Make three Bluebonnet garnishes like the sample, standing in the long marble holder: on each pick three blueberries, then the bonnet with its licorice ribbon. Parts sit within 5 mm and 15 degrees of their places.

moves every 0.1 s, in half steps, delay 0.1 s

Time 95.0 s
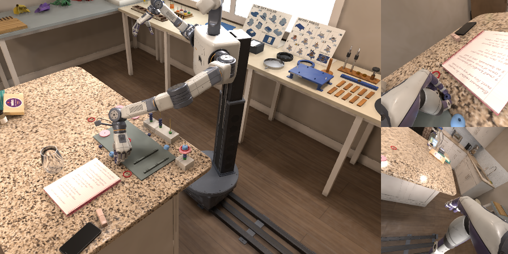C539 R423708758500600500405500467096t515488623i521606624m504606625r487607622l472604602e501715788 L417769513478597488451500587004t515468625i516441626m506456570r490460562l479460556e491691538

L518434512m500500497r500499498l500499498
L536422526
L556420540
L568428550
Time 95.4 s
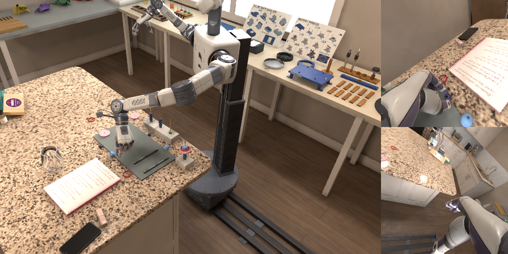C539 R423708758500600500405500467096t515488623i521606624m504606625r487607622l472604602e501715788 L421756516477597488451500587004t515468625i516441626m506456567r490459560l478459554e496684535

L576438556
L580446560e554460472
L584452563
L586458565
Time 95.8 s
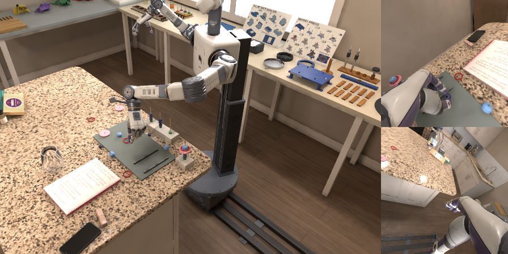C539 R423708758500600500405500467096t515488623i521606624m504606625r487607622l472604602e501715788 L436744527477596488451500587004t515468625i516441626m506456567r490459560l478459554e507676528

L588462567
L588464565
L588468565e534466492
L588472567e526460498
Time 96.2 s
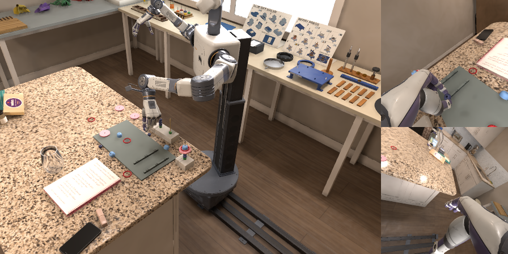C539 R423708758500600500405500467096t515488623i521606624m504606625r487607622l472604602e501715788 L452737540477596488452500587004t515468625i516441626m506456567r490459560l478459554e516672525

L590474569e520452504
L590478569e516460504
L584484563e508456510
L574490554e500464512
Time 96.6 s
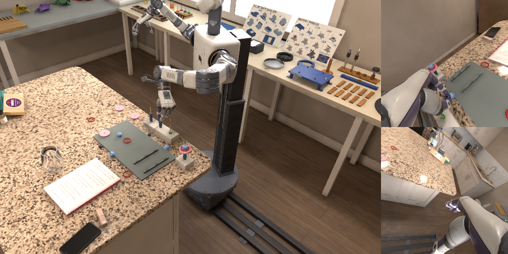C539 R423708758500600500405500467096t515488623i521606624m504606625r487607622l472604602e501715788 L469732553477596488452500587004t515468625i516441626m506456567r490459560l478459554e520664525

L554496540
L536500528
L518502514
hold
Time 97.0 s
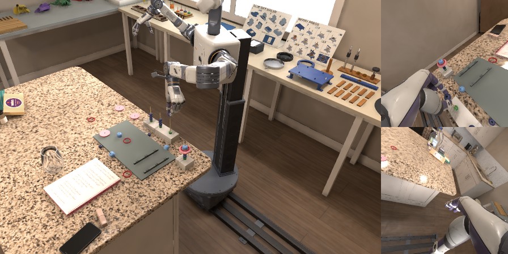C539 R423708758500600500405500467096t515488623i521606624m504606625r487607622l472604602e501715788 L479731561477597488451500587004t515468625i516441626m506456567r490459560l478459554e520659526

L502502500
hold
hold
L500510500504500502500
L500520498506500504500
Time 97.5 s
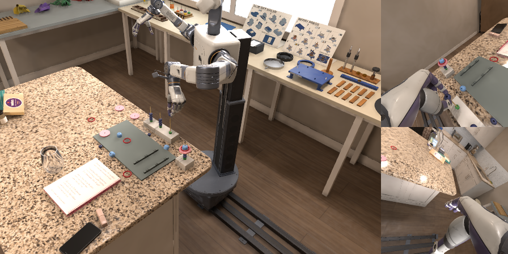C539 R423708758500600500405500467096t515488623i521606624m504606625r487607622l472604602e501715788 L480731561478597488451500587004t515468625i516441626m506456567r490459560l478459554e520659526

L500530498
L500536498
L500550500
L500564502
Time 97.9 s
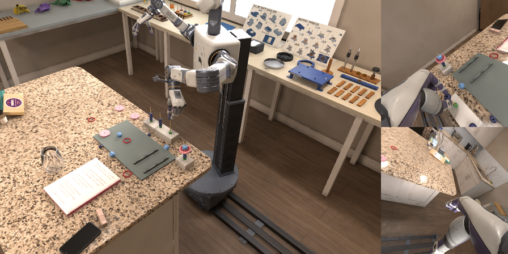C539 R423708758500600500405500467096t515488623i521606624m504606625r487607622l472604602e501715788 L480737561476597490451497587004t515468625i516441626m506456567r490459560l478459554e520662525

L500578502e468534504
L500578500e468534506
L500566500
L502550500t501494498i501506498r500500499
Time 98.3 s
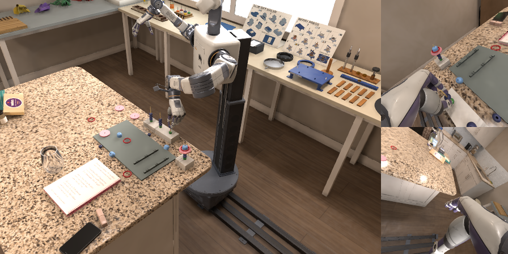C539 R423708758500600500405500467096t515488623i521606624m504606625r487607622l472604602e501715788 L480752561476597490451497587004t515468625i516441626m506456567r490459560l478459554e515669526

L500528500t500498500i500502500r500500499
L500512500t500501500i500499500r500500501
Lt500503500i500497500r500500501
Lt500505499i499495499
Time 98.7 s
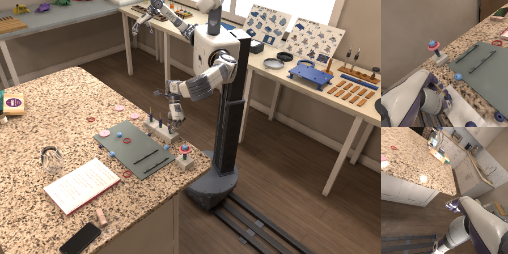C539 R423708758500600500405500467096t515488623i521606624m504606625r487607622l472604602e501715788 L480757561476597490451497587006t515470625i516440627m506456567r490459560l478459554e512672526

Lt500508499i499490499m500500502r500500502l500501502
Lt500503499i499493499m500499504l500501504
Li500497500r500500502
L500486500t500498500i500501500m500500502r500500502l501501503
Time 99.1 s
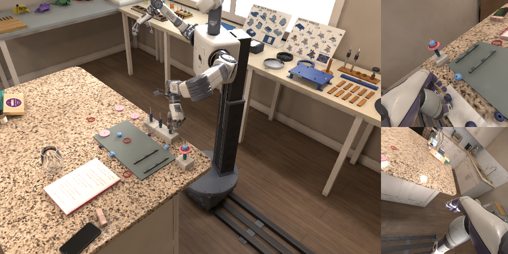C539 R423708758500600500405500467096t515488623i521606624m504606625r487607622l472604602e501715788 L480757561476597490451497587017t515475624i515431625m506456570r490459562l478460557e512672526

L500462500m500500502r500500502l501500502
L500432500m500500502r500500502
L500410500m500500502r500500502l500500501
L498408500t500501500i500499500m500500502e536452496
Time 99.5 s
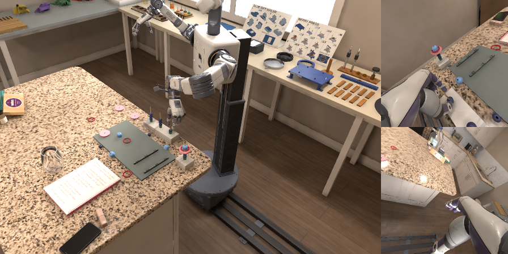C539 R423708758500600500405500467096t515488623i521606624m504606625r487607622l472604602e501715788 L479748561476597490451496587015t515474624i515432626m506456572r490459564l479461559e515669526

L494422498r500501501e530458498
L474450496m500500501r500501501e508470504
L444480492500498500500e480484514
L412502485498498502500e456494520
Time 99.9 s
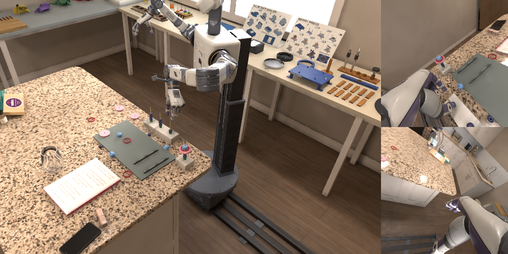C539 R423708758500600500405500467096t515488623i521606624m504606625r487607622l472604602e501715788 L477735560476597490451496587016t515475624i515431626m506456574r490460566l479461559e520661526

L392516483496498502500e440504524
L384524481496498504500e432508532
L384528481496496504500e430512536
L386530481496496506500e432516538
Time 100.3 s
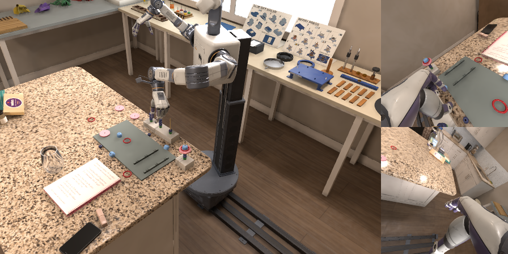C539 R423708758500600500405500467096t515488623i521606624m504606625r487607622l472604602e501715788 L456738557475596488450497586016t515475624i515431626m506456574r490460566l479461559e510661530

L386532481496496506500e432522540
L386536479496496506500
L386538479496496504500
L386540479494498504500
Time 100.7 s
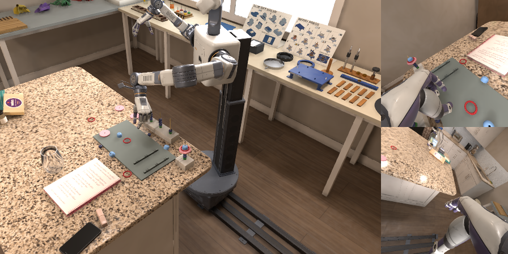C539 R423708758500600500405500467096t515488623i521606624m504606625r487607622l472604602e501715788 L434744553473595485447498585016t515475624i515431626m506456574r490460566l479461559e496665538

L388542479494498506500
L390544479496498506500
L390548477496496506500
L398550477
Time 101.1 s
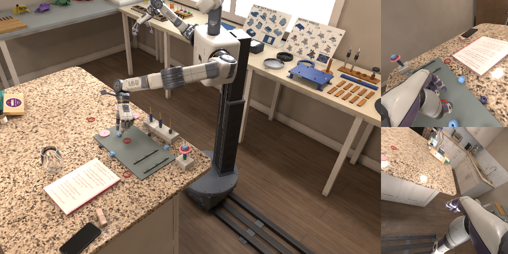C539 R423708758500600500405500467096t515488623i521606624m504606625r487607622l472604602e501715788 L413752548471594482445499584016t515475624i515431626m506456574r490460566l479461559e483674548

L408552477496498504500
L428546482
L454538486e478560542
L476526490498500502500e490542524
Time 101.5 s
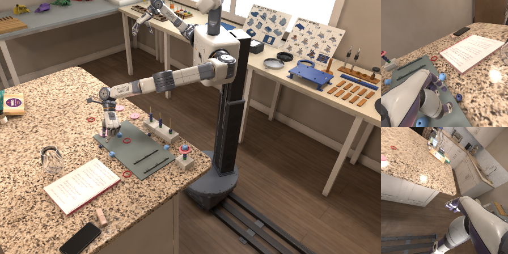C539 R423708758500600500405500467096t515488623i521606624m504606625r487607622l472604602e501715788 L396761544470593480444500583016t515475624i515431626m506456574r490460566l479461559e473686562

L492514492
hold
hold
hold
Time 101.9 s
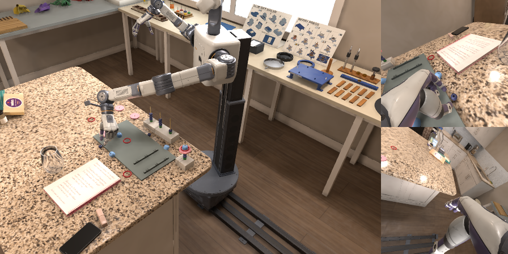C539 R423708758500600500405500467096t515488623i521606624m504606625r487607622l472604602e501715788 L394764543470593479444500583016t515475624i515431626m506456574r490460566l479461559e471692565

L492504498500494500500
L488508494500488500500
L484516494500486500500
L486520494500488500500
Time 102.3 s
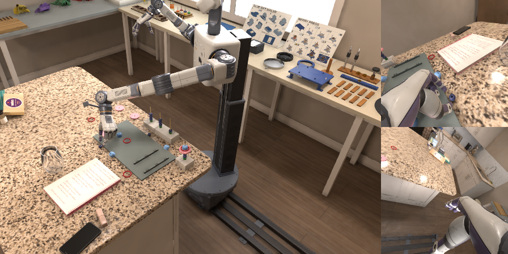C539 R423708758500600500405500467096t515488623i521606624m504606625r487607622l472604602e501715788 L393765542471593478440500580016t515475624i515431626m506456574r490460566l479461559e470694568

L488522496
L494518494t500496500i500506500
L498514496
Lt500496500i500506500
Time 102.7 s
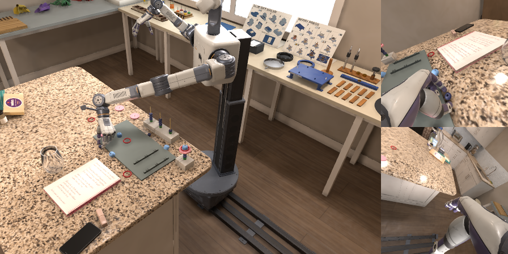C539 R423708758500600500405500467096t515488623i521606624m504606625r487607622l472604602e501715788 L391768541472593477437500577013t515473624i515434626m506456574r490460566l479461559e468700577

L498504500t500496500i501506500
Li501506500
Lt500497500i501506500
Lt500499500i500503499
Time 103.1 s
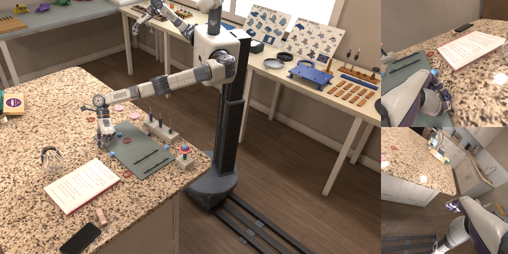C539 R423708758500600500405500467096t515488623i521606624m504606625r487607622l472604602e501715788 L391769541472593477437500577006t515469624i516440626m506456574r490460566l479461559e467701578

Lt500495498i500506497m500501498r500500498l500500498
L502490500m500500497r500500497l501500497
L502470500t500492498i501506498m500500497r500500497
L512448502i501506499m500500497r500500497l501499497
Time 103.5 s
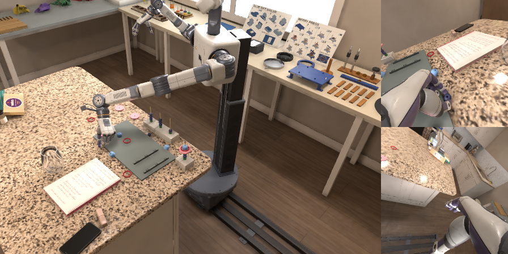C539 R423708758500600500405500467096t515488623i521606624m504606625r487607622l472604602e501715788 L391768541472593477437500577005t515469624i516442625m507456571r490460564l479461557e467701578

L528436506500502500500t501493499m500500497r500500497
L548432508t501494499m500500497
L570432512500504500500i501507498m500500497r500499498l500499499
L586438517500504500500
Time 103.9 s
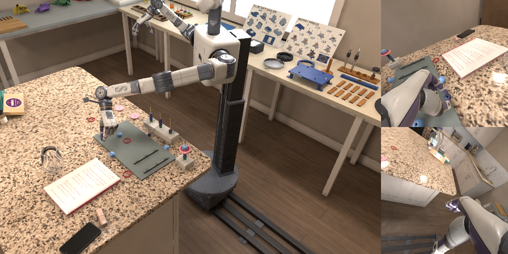C539 R423708758500600500405500467096t515488623i521606624m504606625r487607622l472604602e501715788 L397756542471593476438500578005t515469624i516441626m507456568r490460561l479460555e471689565

L598442521500506500500
L602450523502506498500
L606454523502506498500
L606460523502506498500
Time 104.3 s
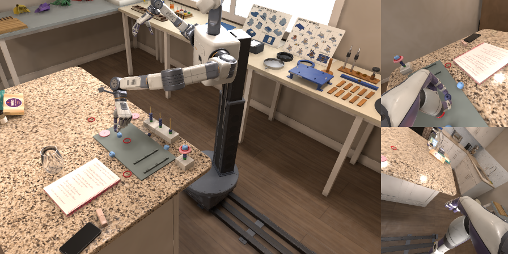C539 R423708758500600500405500467096t515488623i521606624m504606625r487607622l472604602e501715788 L416745546470593478441500581005t515469624i516442626m507456566r491459560l479459554e483675548

L608464523500506500500
L608466523500506498500e564464454
L608470521500506498500
L610472523500506498500
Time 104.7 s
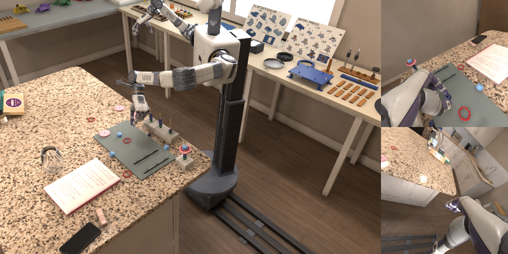C539 R423708758500600500405500467096t515488623i521606624m504606625r487607622l472604602e501715788 L436738551468593479445500583005t515469624i516442626m507456566r491459560l479459554e496668537

L610476523500506498500e560470468
L610478523500506498500e556464476
L610480523500506498500e554468480
L610484525e552480478
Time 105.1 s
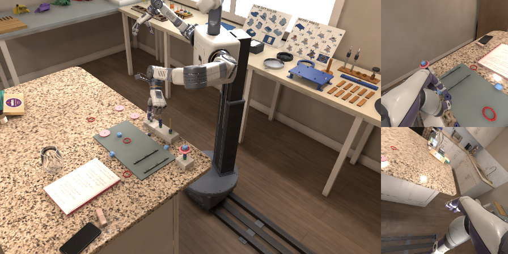C539 R423708758500600500405500467096t515488623i521606624m504606625r487607622l472604602e501715788 L457733556467593481449500586005t515469624i516442626m507456566r491459560l479459554e508662531

L602488521500504498500
L586494517
L564498512500502498500
L542502510e512488498
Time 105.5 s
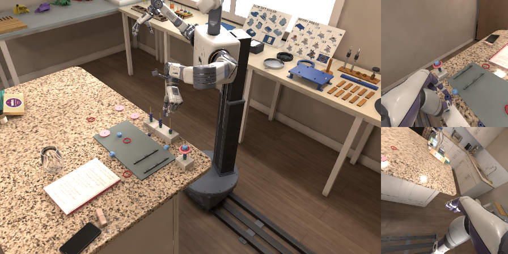C539 R423708758500600500405500467096t515488623i521606624m504606625r487607622l472604602e501715788 L476731560467593481451500587005t515469624i516442626m507456566r491459560l479459554e517660527

L522502506
hold
hold
hold
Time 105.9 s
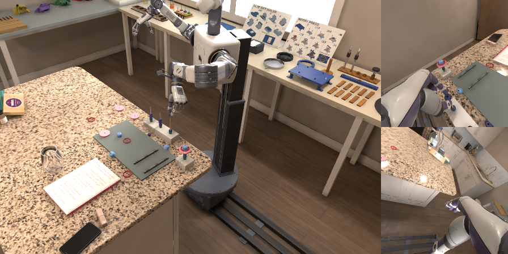C539 R423708758500600500405500467096t515488623i521606624m504606625r487607622l472604602e501715788 L480731561467593481451500587005t515469624i516442626m507456566r491459560l479459554e519659527

L500510496504500500500
L500520496508500502500
L502528498
L502532500
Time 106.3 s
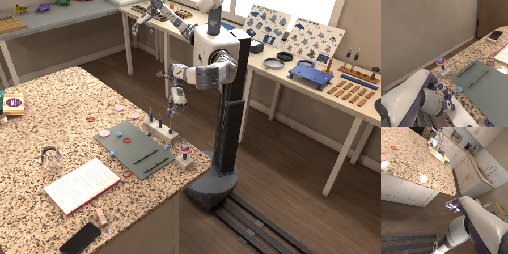C539 R423708758500600500405500467096t515488623i521606624m504606625r487607622l472604602e501715788 L480734561467593484451497587005t515469624i516442626m507456566r491459560l479459554e520660526

L500542500
L498554500
L500564500
L500566500
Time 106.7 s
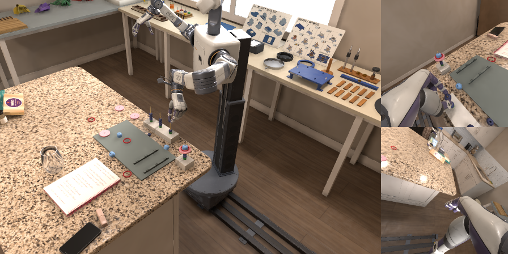C539 R423708758500600500405500467096t515488623i521606624m504606625r487607622l472604602e501715788 L480742561467593485451497587005t515469624i516442626m507456566r491459560l479459554e517664526

L502556500e474526506
L500540500t501495499i500504499
L500522500t500498500i500501500
L500510500t500501500i500499500
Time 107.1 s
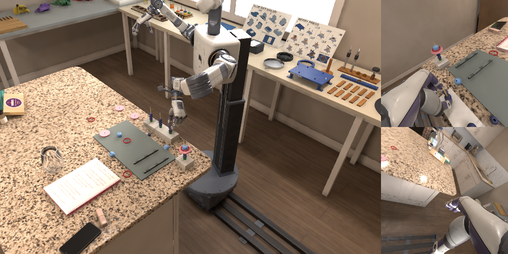C539 R423708758500600500405500467096t515488623i521606624m504606625r487607622l472604602e501714788 L480752561467593485451497587005t515469624i516441626m507456566r491459560l479459554e512670527

L500504500t500503500i500497500
Lt500505500i500495500
Lt500507500i499492500m500501503r500500502l500500502
Lt500502500m500502504
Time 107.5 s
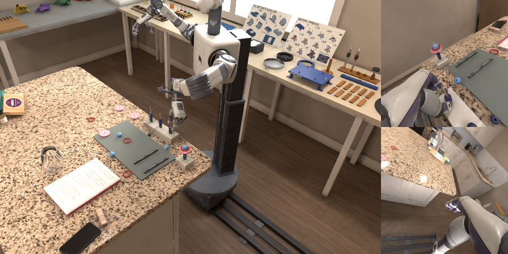C539 R423708758500600500405500467096t515488623i521606624m504606625r487607622l472604602e501715788 L480753561467593485451497587011t515473625i516437626m507456567r491459560l479459554e512671527

Lm500502504
Li500500499m500500502r500500502l500500502
Lt500499500m500500502
L500490500r499500502
L500466500m500500502r499500502l500501501
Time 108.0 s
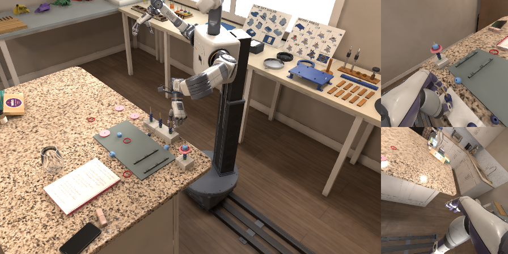C539 R423708758500600500405500467096t515488623i521606624m504606625r487607622l472604602e501715788 L480753561467593485451497587013t515474625i515433625m507458572r491459563l479459557e512671527

L500438500r500500502
L502416500m499499501l500501501
L500410500500504500500m499499501r500501501
L496422496498512498500l501500501
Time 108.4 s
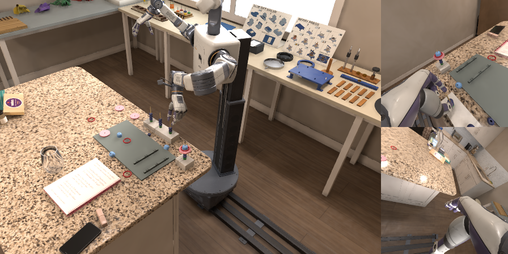C539 R423708758500600500405500467096t515488623i521606624m504606625r487607622l472604602e501715788 L480741561467593485451497587013t515474625i515433625m506457573r490459565l478460558e516666526

L492440492498522494500m500499501r500500501l501500501e542466496
L484452486496532490500
L480458482496538490500
L480462478496540490500
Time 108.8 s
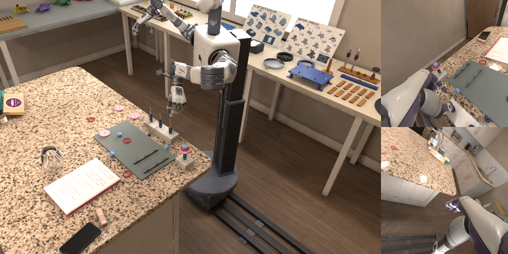C539 R423708758500600500405500467096t515488623i521606624m504606625r487607622l472604602e501715788 L478729559469594489466500594014t515474625i515433625m506457574r490460566l479461559e525659525

L482466478496540490500
L482470480496542490500
L480472480496542490500
L480474482496540490500
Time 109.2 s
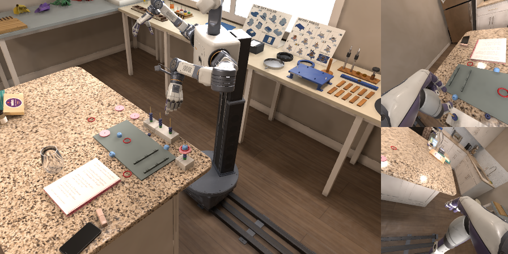C539 R423708758500600500405500467096t515488623i521606624m504606625r487607622l472604602e501715788 L475723555473596495493503600014t515474625i515433625m506457574r490460566l479461560e536659522

L480474480496540490500
L480476482496542490500
L480476480496542490500
L480476480496542490500e540514498
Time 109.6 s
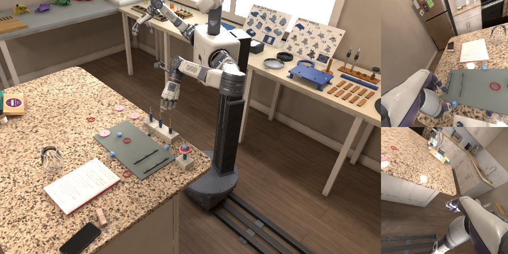C539 R423708758500600500405500467096t515488623i521606624m504606625r487607622l472604602e501715788 L471718552479598499521505598014t515474625i515433625m506457574r490460566l479461560e545663521

L480476480496540490500
L480476480496540490500
L480478482496540490500e524528494
L478476480496542490500
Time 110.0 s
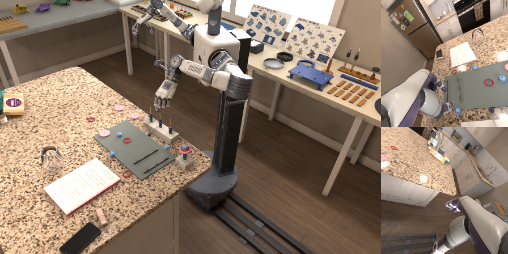C539 R423708758500600500405500467096t515488623i521606624m504606625r487607622l472604602e501715788 L467713548487599501547505588014t515474625i515433625m506457574r490460566l479461560e552665520

L476476478496542490500
L474474476496542490500
L474472476496540490500
L474472474496536490500
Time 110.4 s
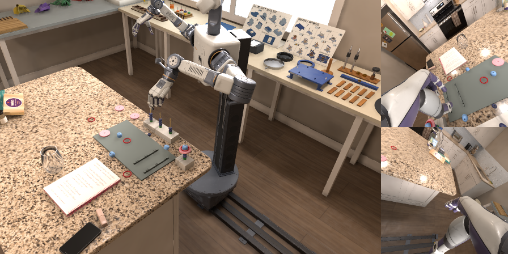C539 R423708758500600500405500467096t515488623i521606624m504606625r487607622l472604602e501715788 L463708543494600502569503572014t515474625i515433625m506457574r490460566l479461560e556669519

L476472476496530492500
L480478480498524494500
L486484488498516498500
L494492494
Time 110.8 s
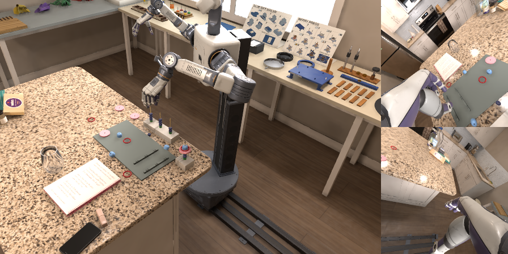C539 R423708758500600500405500467096t515488623i521606624m504606625r487607622l472604602e501715788 L459703539500600501582500557014t515474625i515433625m506457574r490460566l479461560e555668520

L498496498500502500500
L500500500
hold
hold
hold
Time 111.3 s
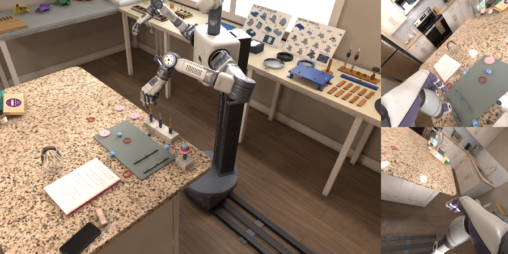C539 R423708758500600500405500467096t515488623i521606624m504606625r487607622l472604602e501715788 L458703539500600500583500555014t515474625i515433625m506457574r490460566l479461560e555668520

B500501501
B499503507
B497505516
B496509527
B495513536
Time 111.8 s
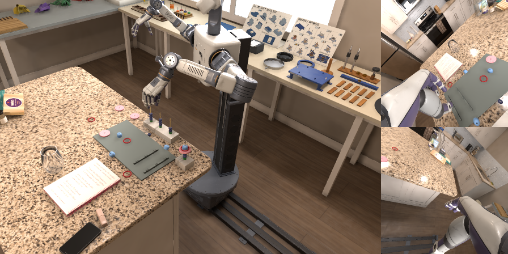C539 R421708755500600500406500465096t515488623i521606624m504606625r487607622l472604602e499715787 L461703536500600500582500557014t515474625i515433625m506457574r490460566l479461560e559668519

B492517545
B491520553
B492524561
B492527568
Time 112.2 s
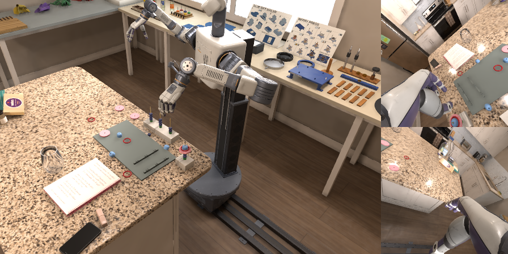C539 R416708733500600500411500454096t515488623i521606624m504606625r487607622l472604602e489714775 L483703522500600500574500567014t515474625i515433625m506457574r490460566l479461560e581668517

B492530573
B493533578
B495535581
B497537583
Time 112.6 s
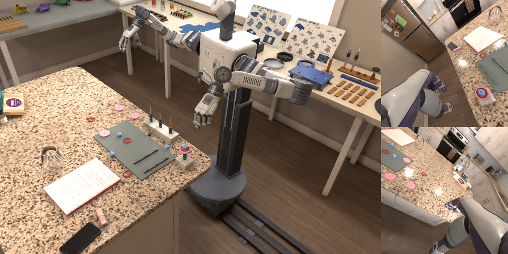C539 R411708694500600500423500437096t515488623i521606624m504606625r487607622l472604602e474714750 L521703501500600500559500581014t515474625i515433625m506457574r490460566l479461560e619668517

B499538584
B501538585
B503536583
B506535581
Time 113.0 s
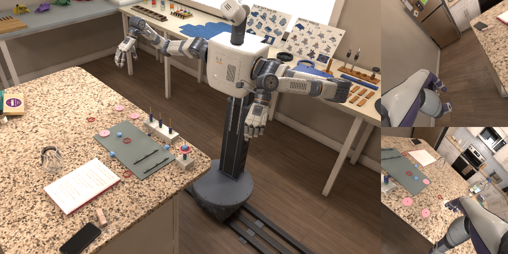C539 R415708646500600500440500420096t515488623i521606624m504606625r487607622l472604602e463714715 L568703484500600500537500593014t515474625i515433625m506457574r490460566l479461560e659668523

B508532576
B508529571
B508526566
B509523560
